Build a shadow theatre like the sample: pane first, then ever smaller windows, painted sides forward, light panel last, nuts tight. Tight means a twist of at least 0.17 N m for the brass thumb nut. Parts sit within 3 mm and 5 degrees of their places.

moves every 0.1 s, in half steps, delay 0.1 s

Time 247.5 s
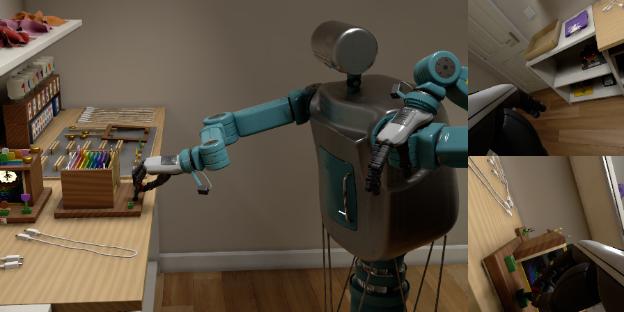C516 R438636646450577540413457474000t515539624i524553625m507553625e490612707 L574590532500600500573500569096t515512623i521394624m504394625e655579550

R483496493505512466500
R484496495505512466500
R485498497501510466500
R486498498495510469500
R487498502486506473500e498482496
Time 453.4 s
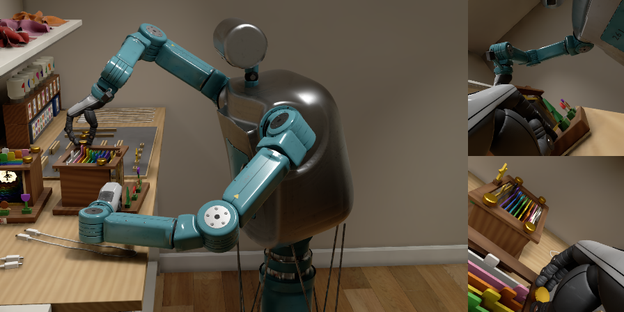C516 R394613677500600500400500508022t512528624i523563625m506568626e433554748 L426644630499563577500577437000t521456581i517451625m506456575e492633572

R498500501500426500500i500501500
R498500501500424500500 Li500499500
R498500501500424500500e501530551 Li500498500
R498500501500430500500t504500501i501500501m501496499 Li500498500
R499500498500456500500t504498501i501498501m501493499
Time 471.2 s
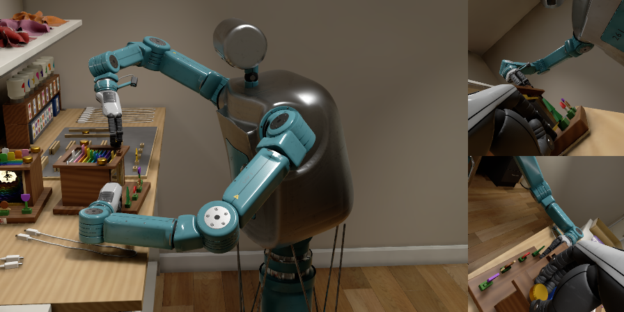C516 R416613678500600501497501400017t514530624i524562625m507562626e437562768 L426645630499564577500577436000t521456581i517450625m506456575e492633572

R500502500497590499500t502507498i499497499m499497499
R502500499499582498500t502506498i499498499m500498499
R502502499502580499500t502505499e539430471
R502502499500580500500e521454467
R499500498500582500500t502508498i500497499m500497499e498480465
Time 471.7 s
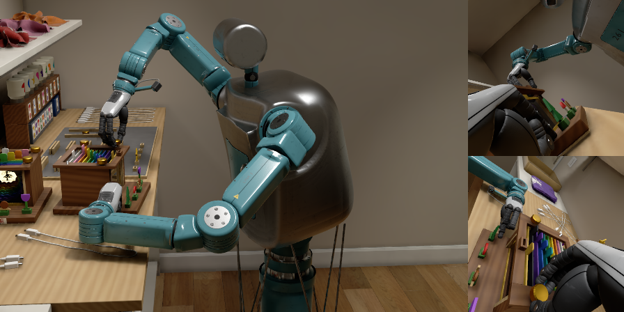C516 R417613678500600500435500424018t514530624i524563625m507562625e447545766 L426645630499563577500577437000t521456581i517449625m506456575e492633572

R499502498500588500500t503510497i500496499m500496498e481496454
R501502497500598500500i499495499e466506434
R500500496500606500500t502506499i499497500m500498500e465504415
R498500496500610500500t500501500i499500500m500500501
R500500496500578500500t500499500i500501500m500501500
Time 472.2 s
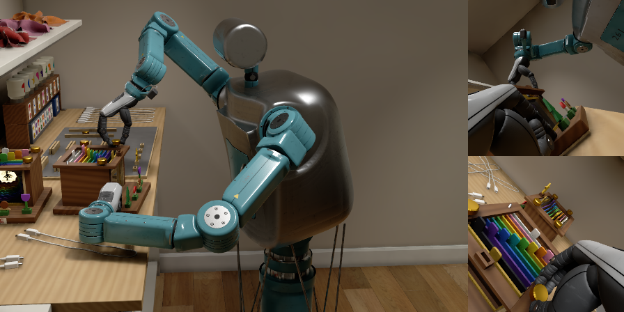C516 R417613678500600500400500504018t513529624i524562625m507562626e441544748 L426645630500564577500577436000t521456581i517450625m506456575e492633572

R501500497500494500500t500499500i500502500m500502500
R500502500501420497500t501498500i500503500m500502500 Li500499500
R499502503501390497500t501498500i500504500m500502500e489554609
R498502501500390500500m500502500
R500500500498396501500m500504500
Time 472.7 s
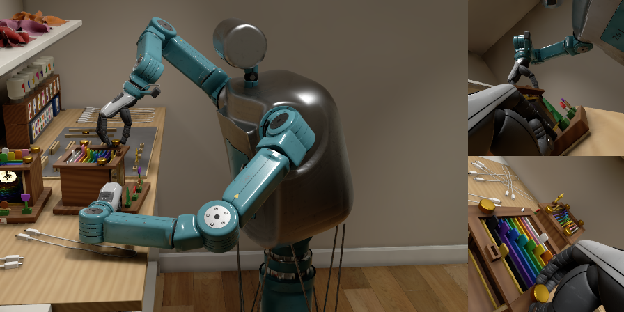C516 R417613678500600500414500449025t514526624i524567625m507565626e439553763 L426645630499564577500577436000t521456581i517450625m506456575e492633572

R498500501500400500500t501500500
R496500500500402500500
R497500499499404498500e476572519
R497500499500402500500m500500499e461588495
R496502502500396500500 Le498498501
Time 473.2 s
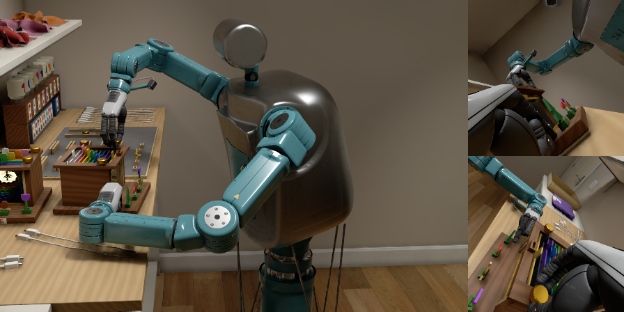C516 R417613678500600500496500400027t515526624i524567625m507568625e434572771 L426645630500563577500577437000t521456581i517449625m506456575e492633572

R498502501500392500500t501505500i500496500m500495500e463546449 Li499498500
R501498497498388501500
R499504498500436500500i500496500
R497502499500524500500t500505499i500498499m500499499
R501500502501586502500t500512496i499495498m499496497
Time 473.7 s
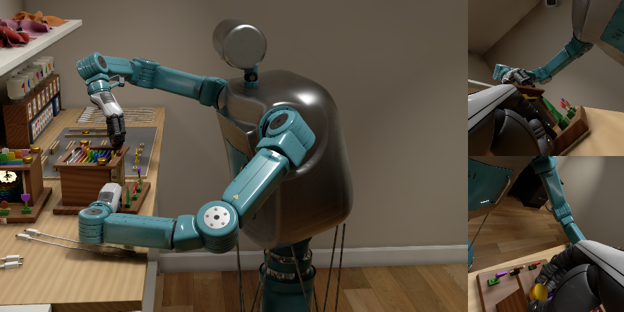C516 R416613678500600500533500406019t515530624i524565625m507564625e428579763 L426645630500564577500577436000t521456581i517449625m506456575e492633572

R501500502501604502500t501515495i499493498m499495497e536458560
R500500500500602500500t502511496m500496498 Li500499500
R502498499500598500500t503513497i498491498m500495499e529446521
R502498499500598500500i498492498m500496499
R503498496500600500500t504512497
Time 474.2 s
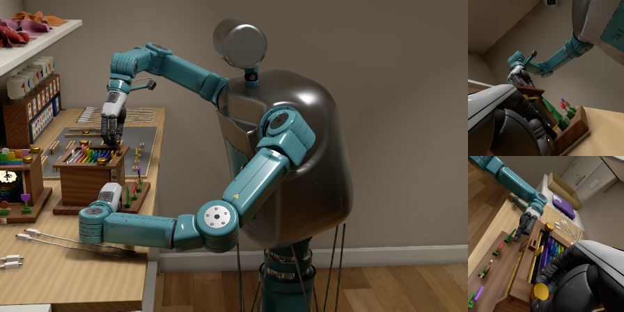C516 R417613678500600501453501412016t513532624i524564625m506562624e436567772 L426645630499564577500577436000t521456581i517449625m506456575e492632572

R501498497500602500500t504510497i499494498m500498499
R501498497500606500500t504508498i499495499m500499500
R501498497500612500500t504506498i499496499e498438409
R498498496500614500500m500499500
R498500496501614502500t503505499m500499500e504450385
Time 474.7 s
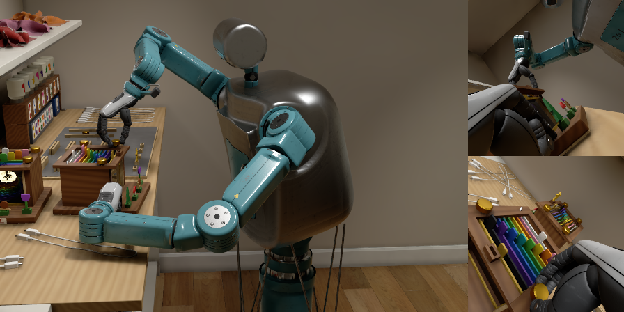C516 R417613678501600500400501490017t514530624i523563625m506562625e435553753 L426645630500564577500577436000t521456581i517449625m506456575e492633572

R501498497501582502500i500497499m500501500
R501498497501536502500t503507499 Li499499500
Rm500499499
R499498498502502499500i499495499m500497499
hold
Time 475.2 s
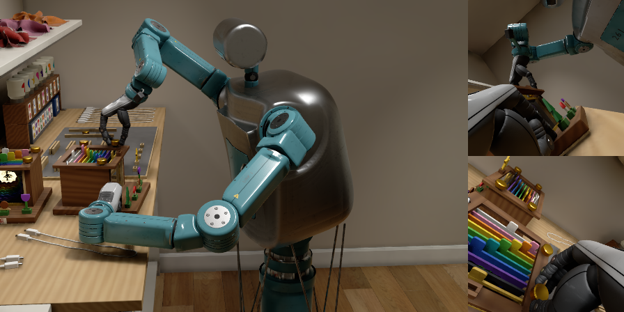C516 R417613678499600500404499527018t514531624i524564625m506563625e436549742 L426645630499564577500577436000t521456581i517450625m506456575e492632572

R499500498i499496499m500498500
R500500500499496498500t501503500i500498500m500499500
R500498500499492498500t500500499i500501500m500501500
R500498500500462500500t500499500i500501500m500502500 Li499498500
R500500500500420500500t500498500i500502500m500502500e497526578
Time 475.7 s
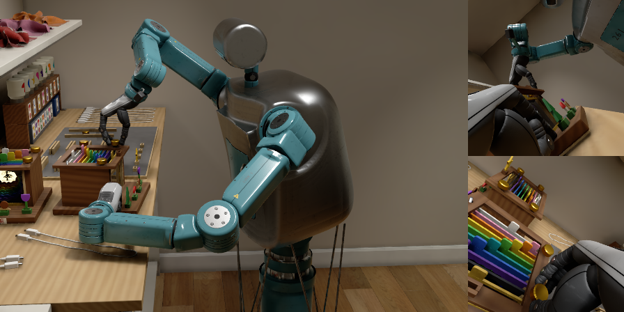C516 R417613678500600500401500515020t514529624i524565626m506564625e435550746 L426645630499563577500577437000t521456581i517449625m506456575e492632572

R499502503500396500500t500498500i500502500m500503500
R499500503500390500500t500498500i500503500
R498500501500392500500t500498500e505558588
R498500501500396500500t501498500
R498500501500398500500m500501500
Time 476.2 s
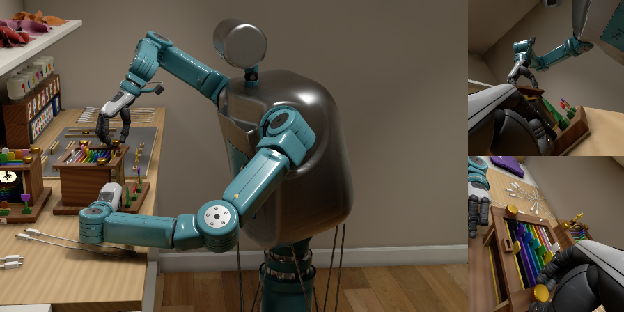C516 R417613678500600500439500421026t514526624i524568626m506567625e436564769 L426645630499564577500577436000t521456581i517449625m506456575e492632572

R497502499500400500500
R497502499500400500500e475570499 Le499500498
R498502501500398500500
R498502501500394500500t501503500i500495499m500497500
R499500498500390500500t501504499i500497499m500498499
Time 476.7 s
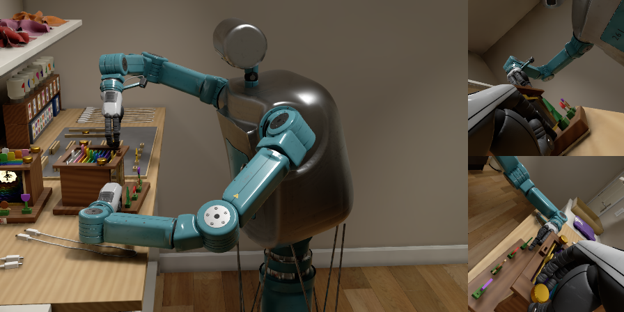C516 R417613678500600500518500402026t515526624i524567626m506567625e430579768 L426645630500564577500577436000t521456581i517449625m506456575e492632572

R501500497500408500500t502514497i499492498m500494498
R499500498500488500500t500501500i500499500m500499500
R500500500501568502500t500509498i499496499m500496499 Li500499499
R501500502501602502500t501518494i499492498m500493498e533470564 Li500500499
R501500502500606500500t503522492i498490497m500490496
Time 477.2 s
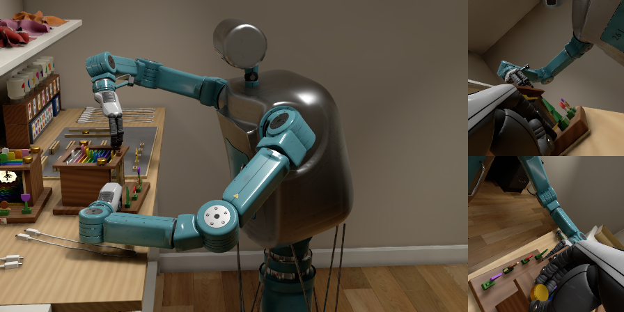C516 R416613678500600501503501400017t514532623i524563625m506563624e430579768 L426645630500564577500577436000t521456581i517449625m506456575e492632572

R502500499500602500500t503519493m500492496
R502500499498600501500t503518494m499492497
R502500499498600501500t503516495e509454486
R501500497499602498500t503515496i499491498m499493498
R501500497499606498500t503513496i499492498m500494498
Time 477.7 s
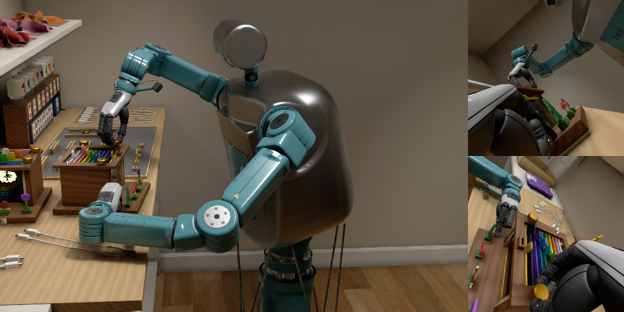C516 R417613678500600500428500431016t514532623i523563625m506562624e434568769 L426645630500564577500577436000t521456581i517450625m506456575e492632572

R501500497500610500500m500495498e493438416
R499500498500614500500t502507498i500496499m500497499
R499500498500614500500t500501500i500499500m500499500
R499500498503572501500t500499500i500501500m500501500
R500500500502486499500t500499500i499502500m500502500e502500513 Li500499500
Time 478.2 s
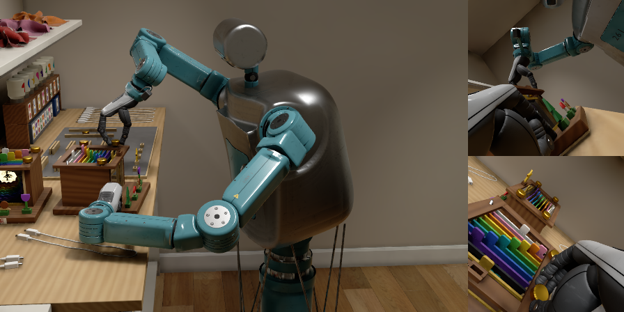C516 R417613678500600500401500514019t514529624i524564625m506563625e432556746 L426645630500563577500577437000t521456581i517449625m506456575e492632572

R501500502501418497500t501499500i500503500m500502500
R499500503500390500500
R498502501500388500500e508556595
R498500501500392500500
R498500501499396498500t500499500
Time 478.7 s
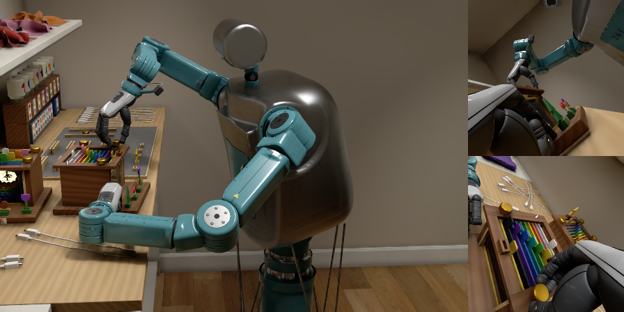C516 R417613678500600501427501432022t515528624i524566625m506565625e434567768 L426645630500564577500577436000t521456581i517450625m506456575e492632572

R497500499499400498500m500501500
R497500499498400501500
R497500499498398501500e479550486
R497502499500394500500t501501500i500498500m501499500
R499502498500390500500i500499500m501500500
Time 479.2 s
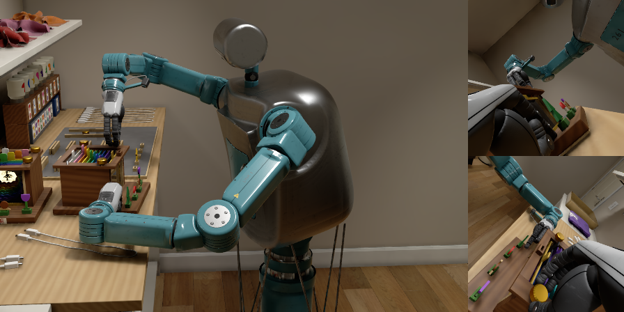C516 R416613678500600500521500402023t515528624i524566625m506566625e430580768 L426645630500564577500577436000t521456581i517450625m506456575e492632572

R499500498500392500500t501510498i499495499m500496499
R500500500500460500500t502519494i499491497m499491497e489506474
R500502500501548502500t502523492i499489496m499489496 Li499499500
R503500501501596502500t501521493i499490497m500492497
R502498499500606500500t502517495i499492498m500494498e532468558
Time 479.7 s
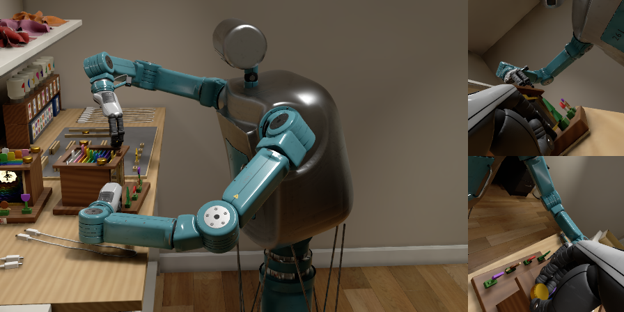C516 R417613678500600501518501402016t514532623i524563624m506563624e429581767 L426645630500564577500577436000t521456581i517450625m506456575e492632572

R502498499500604500500t503518494i498491498m500493497
R502498499498600501500t503516495i498492498
R502500499498600501500t503513496i498494498m500495498
R500500500500602500500t503511497m500496499e501450472
R499500498500604500500t503510498i499495499
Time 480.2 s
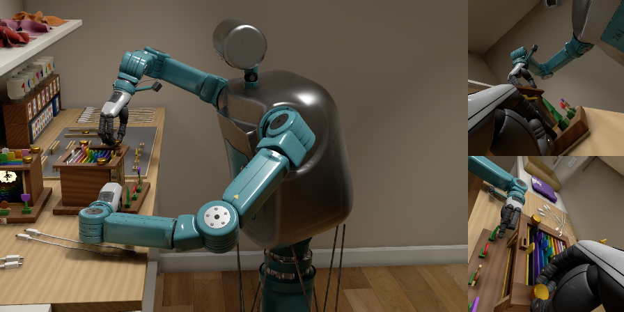C516 R417613678500600500432500427016t514532624i524563625m506563624e433570769 L426645630500564577500577436000t521456581i517449625m506456575e492632572

R499500498500608500500i499495499m500497499
R499500498500612500500t502509498e490444406
R499500498500614500500i499496499
R499500498500604500500t502507498m500498499
R499500498500564500500t502506498i499497499
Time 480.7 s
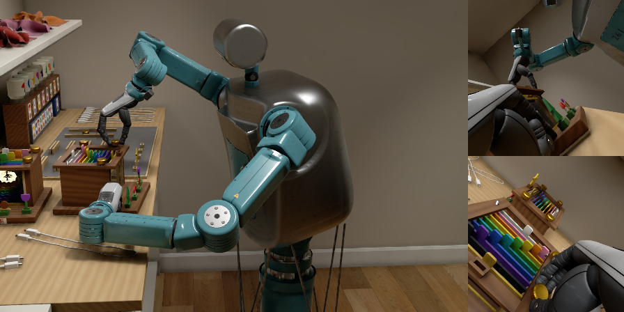C516 R417613678500600500401500517017t515531624i524564625m506563625e431558746 L426645630500564577500577436000t521456581i517449625m506456575e492632572

R500500500500524500500m500499499
R500500500t502505498i500498499
Rt502504499m500499500
Rt502506499i499497499m500498500
Rt502508498i499496499m500497499
R500500500500498500500t501504499i500498499m500499499
R500500500500494500500t500499500i501500500m500500499e504494507 Li500500499
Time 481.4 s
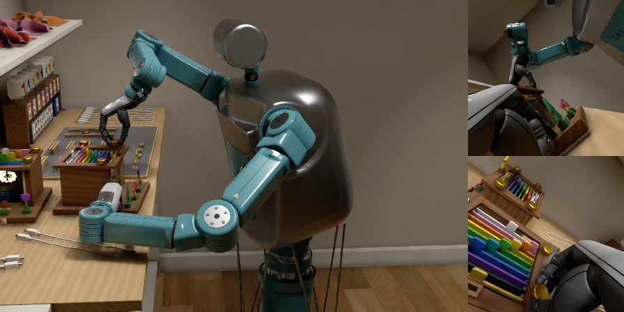C516 R417613678500600500404500527018t515531624i524564625m506564625e430557743 L426645630500564577500577436000t521456581i517449625m506456575e492632572

R499500498500464500500i500501500m500501500e503502532
R498500501499424498500t500498500i500502500m500502500
R499502503499398498500t500498500m500502500
R499502503500390500500e507552602
R500500500500388500500
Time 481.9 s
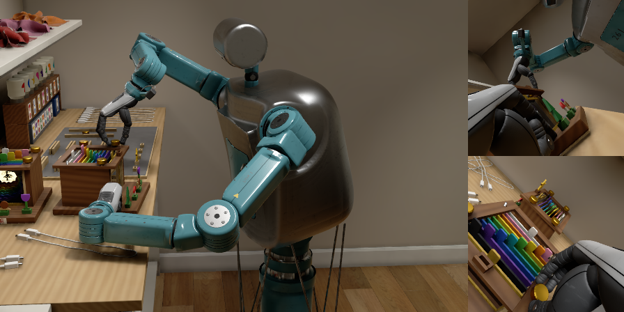C516 R417613678501600500405500470023t515529624i524566625m506566624e432565761 L426645630500564577500577436000t521456581i517450625m506456575e492632572

R499500498500390500500t500499500
R497500499500394500500t500499500e509546549
R497500499499398498500t500498500i500501500
R497500499499396498500m501501501e485550497
R496502502500392500500
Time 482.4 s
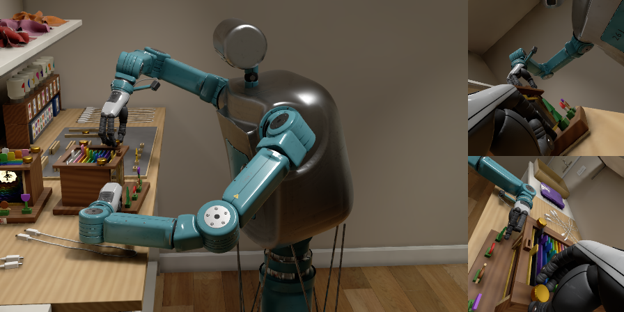C516 R417613678501600501472501404025t515527624i524567625m506567624e432577771 L426645630500564577500577436000t521456581i517450625m506456575e492632572

R498502501498390501500t500504501i499497501m500497501
R499500498498388501500m500495500
R499500498500420500500t500504500i500496500 Li500499499
R499502498500506500500t500504499i500498499m500497499
R500500500501580502500t500502500i500498500m500499500e525482557
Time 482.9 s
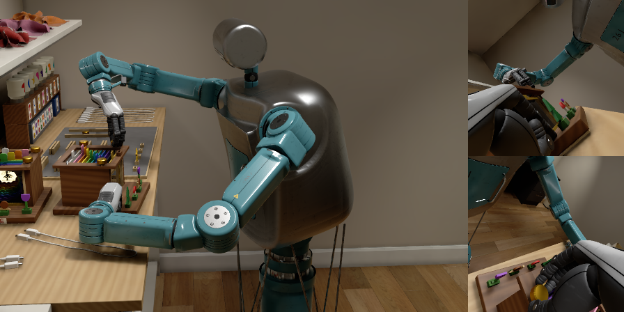C516 R416613678501600500551500414020t515529625i524564626m506564625e426584762 L426645630500563577500577437000t521456581i517449625m506456575e492632572

R502500504501606502500t500502500m500499500
R502500499500608500500t501503499i499498499
R502500499500606500500t501506498i499497498m500496498e523458527
R500500500498604501500t501505498i500499499m500497498
R500500500498606501500t501503499
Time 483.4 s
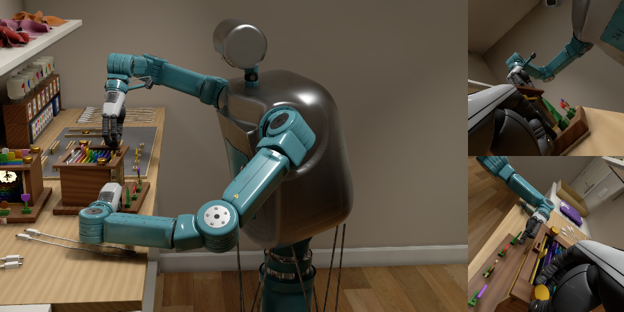C516 R417613678500600501452501412018t515531624i524564625m507565625e433575771 L426645630500564577500577436000t521456581i517449625m506456575e492632572

R500498500500608500500t501506498i500497499m500495498
R501498497500610500500t501510498i499495499m499493498e488446428
R501498497500614500500t501509498i499496499m499494498
R499498498498614501500t500503499i500499500m500498499e493450394
R499498498501604502500t500499500i500501500m501501500e502450402
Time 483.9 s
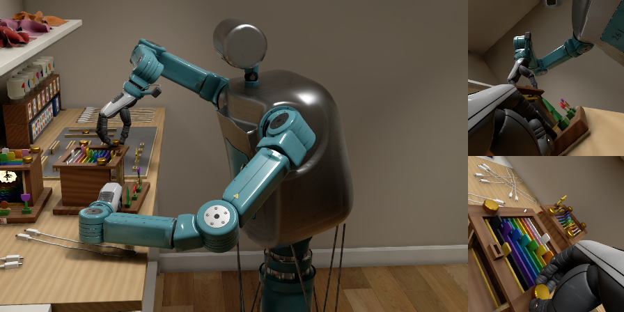C516 R417613678501600500400501495018t515531624i524563625m506564625e430562752 L426645630500563577500577437000t521456581i517449625m506456575e492632572

R500498500500530500500t500498500i500502500m501502500
R500500500500444500500t500498500i500503500m500502500e505512554 Li500500499
R500502504499398498500t500498500i500503500m500502500 Li500500499
R501500502500386500500i500502500 Li500500499
R500500500500386500500t500499500e512556588
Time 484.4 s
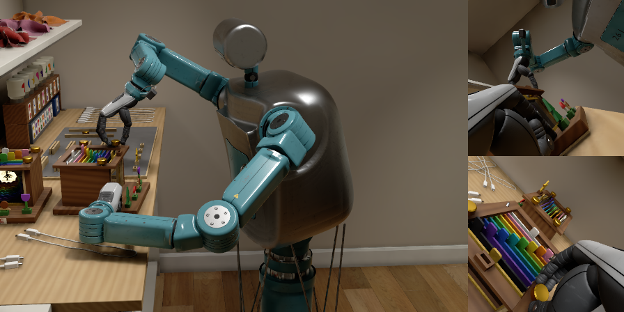C516 R417613678501600501406501467024t515528624i524567625m507567625e432566762 L426645630500564577500577436000t521456581i517450625m506456575e492632572

R498500501497390499500t500499500
R497500499497394499500t500498500
R497500499497398499500i500501500
R496500497497398499500e484554495
R497500499498392501500
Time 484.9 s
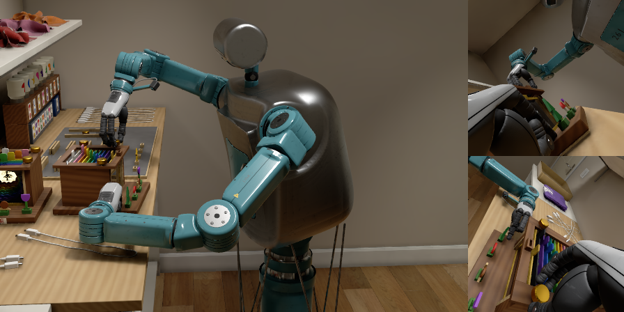C516 R417613678500600500475501403026t515526624i524567625m507568626e432579771 L426645630500564577500577436000t521456581i517449625m506456575e492632572

R497502499500386500500t500505500i500496500m499495499
R497500499500386500500
R499500498m500496500
R499502498500524500500t501503499i500499500m500499500
R501500502501588502500t501512497i499496499m500496499
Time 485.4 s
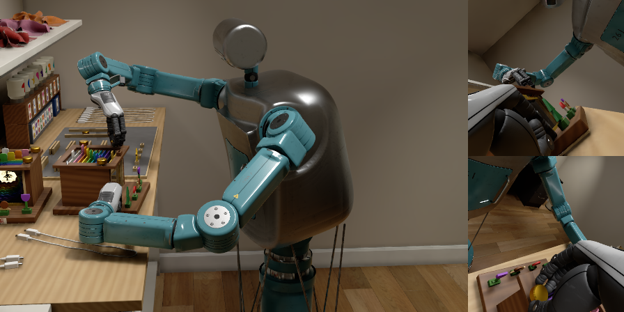C516 R416613678501600500542500409020t515529624i524564625m506564625e427585762 L426645630500563577500577437000t521456581i517449625m506456575e492632572

R501500502501608502500t502519494i498493498m499493497e532468562
R502500499500608500500t502514496i499493498
R502498499498606501500i499492498m500493497
R502498499498604501500t502511497i499493498m500494498
R501498497500606500500t502510497i499494498
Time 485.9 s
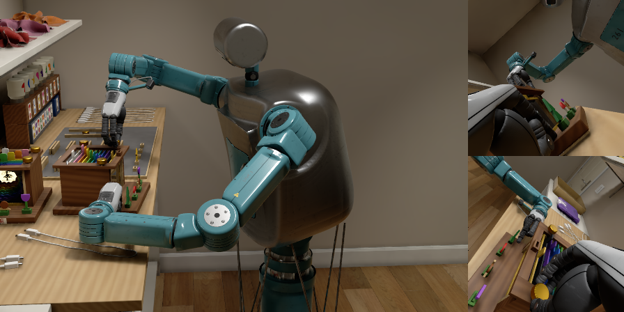C516 R417613678500600501449501414016t514532624i524564625m506563625e432576771 L426645630500563577500577437000t521456581i517450625m506456575e492632572

R501498497500608500500t502509498i499495499m500495499e490448446 Li500499500
R501498497500612500500t502508498i499496499
R499498498500614500500m500496498
R499500498500614500500t502507498i499497499m500497498e492450396
R501500497501604502500t502506499e507440400
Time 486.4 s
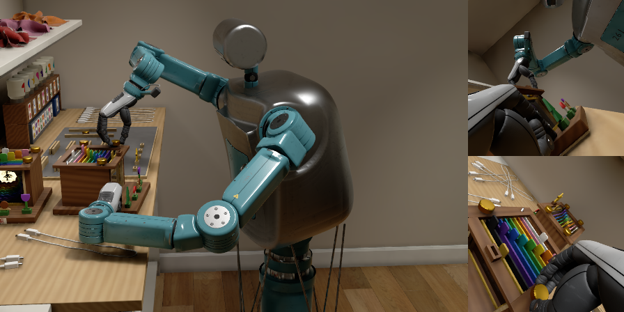C516 R417613678501600500401501488017t514531624i523564625m506562625e429564751 L426645630500564577500577436000t521456581i517450625m506456575e492632572

R502498499501564502500i500498499m500498499
R500498500503524501500m500497499 Li499499500
Ri500497499
Rt502504499i500498500m500498499
hold
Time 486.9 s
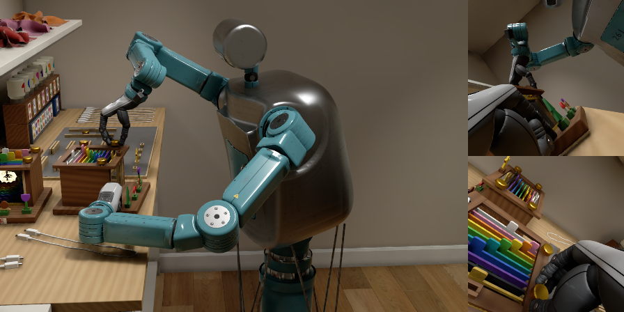C516 R417613678500600500404500527018t514531624i524564625m506563625e430559743 L426645630500564577500577436000t521456581i517449625m506456575e492632572

hold
R500500500500498500500t501502500i500499500m500499500
R500500500499494498500t499500500i500500499m500499500
R500500500499466498500t500499500i500501500m500501500
R500502500500424500500t500498500i500502500m500502500e503520571
R498500501500398500500t500498500i500502500m500503500
